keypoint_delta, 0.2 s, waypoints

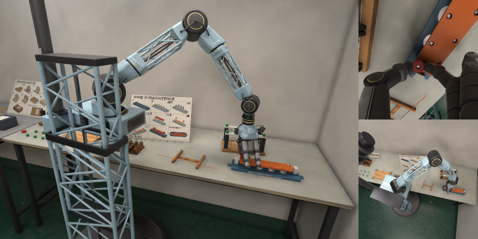R 354 580 1011, 0 100 0, 17 0 -99, 21, tips 0 -23 175, 30 103 173, 0 21 177, -30 103 173. Base. Camera 653, 1 36 93, 100 -2 0

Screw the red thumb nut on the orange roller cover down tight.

R500500500506500486495500514t500525489i500506496m500463481r500503498 B500500500
